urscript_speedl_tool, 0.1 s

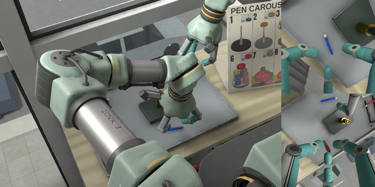R 131 661 649, -24 96 -13, -82 -14 56, 22, tips 0 -19 147, 16 10 147, -17 9 147. L 78 768 522, -4 99 11, -35 -12 93, 47, tips 0 38 141, 24 -14 133, -24 -14 133. Base. Camera 832, -2 78 63, 100 2 0

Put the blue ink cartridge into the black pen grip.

speedl(in_tool([0.000, 0.000, 0.000, 0.00, 0.00, 0.00]), a=5) # right
rq_move(214) # right
set_thumb([0.000, 0.000, 0.000]) # right
set_index([0.000, 0.000, 0.000]) # right
set_middle([0.000, 0.000, 0.000]) # right
speedl(in_tool([0.002, 0.000, 0.047, 0.12, 0.00, 0.37]), a=5) # left
rq_move(195) # left
set_thumb([0.000, -0.033, -0.007]) # left
set_index([0.000, 0.000, 0.000]) # left
set_middle([0.000, 0.000, 0.000]) # left
set_base([0.000, 0.000, 0.00])
